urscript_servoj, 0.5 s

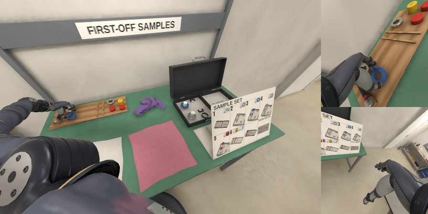R joints 2 77 45 115 84 -103 16, 386 -472 1225, 0 0 -100, 100 0 0, 96, tips 15 -12 123, 21 106 124, 4 106 125, -13 107 122, -28 104 102. L joints 117 115 -129 54 121 -44 -53, 211 818 893, 2 1 -100, -93 -37 -2, 41, tips 15 -13 124, 23 -68 125, 6 -71 125, -10 -41 59, -21 -41 53. Torso joints 748. Base. Head 32 46. Camera 119 42 1460, 59 36 -72, 52 -85 0
servoj([0.0321, 1.3429, 0.7923, 2.0056, 1.4692, -1.7981, 0.2743]) # right
rq_move(0) # right
set_thumb([0.015, -0.012, 0.123]) # right
set_index([0.021, 0.106, 0.124]) # right
set_middle([0.004, 0.106, 0.125]) # right
set_ring([-0.013, 0.107, 0.122]) # right
set_little([-0.028, 0.104, 0.102]) # right
servoj([2.0367, 2.0076, -2.2442, 0.9359, 2.1032, -0.7670, -0.9284]) # left
rq_move(146) # left
set_thumb([0.015, -0.013, 0.124]) # left
set_index([0.023, -0.068, 0.125]) # left
set_middle([0.006, -0.071, 0.125]) # left
set_ring([-0.010, -0.041, 0.059]) # left
set_little([-0.021, -0.041, 0.053]) # left
set_torso([0.748])
set_base([0.000, 0.000, 0.0000])
set_head([0.5510, 0.8003])

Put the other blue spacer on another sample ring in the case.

servoj([2.0213, 2.0098, -2.2254, 0.9448, 2.0983, -0.7711, -0.9202]) # left
rq_move(186) # left
set_thumb([0.015, -0.021, 0.123]) # left
set_index([0.023, -0.065, 0.124]) # left
set_middle([0.006, -0.066, 0.123]) # left
set_ring([-0.010, -0.043, 0.056]) # left
set_little([-0.021, -0.042, 0.051]) # left
set_base([0.000, 0.000, -0.0003])
